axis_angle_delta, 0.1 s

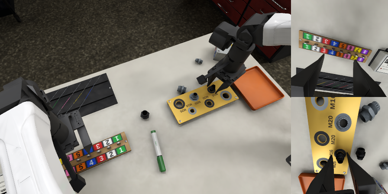R 411 -163 39, 0 1 -100, 99 14 0, 36. L 415 351 115, 1 5 -100, 5 100 5, 75. Camera 241 217 612, 42 -23 -88, -52 -85 -3

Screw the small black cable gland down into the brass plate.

right position: 0.2 -0.1 0.1; rotation: 0.00 -0.02 1.00 24.0
